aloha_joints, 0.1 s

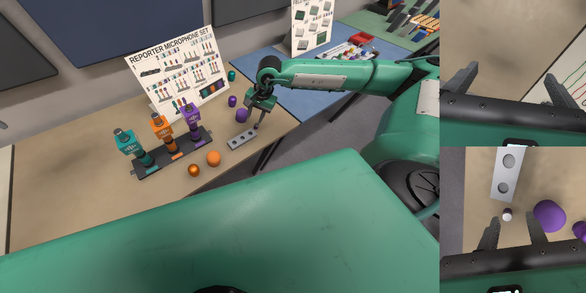R joints 85 63 -94 120 -96 84 -73, 483 -294 83, -1 0 -100, 75 66 0, 43. L joints 98 80 -75 113 -79 111 -107, 448 459 297, -1 0 -100, -60 80 1, 110. Torso joints 594. Base. Camera 118 -20 568, 48 -15 -86, -30 -95 0
[1.715, 1.403, -1.303, 1.980, -1.373, 1.944, -1.875, 1.00, 1.477, 1.096, -1.635, 2.102, -1.678, 1.464, -1.277, 0.39, 0.594, 0.000, 0.000, 0.000]

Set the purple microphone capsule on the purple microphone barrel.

[1.715, 1.403, -1.303, 1.980, -1.374, 1.944, -1.876, 1.00, 1.435, 1.135, -1.652, 2.076, -1.715, 1.421, -1.345, 0.39, 0.594, 0.000, 0.000, 0.000]
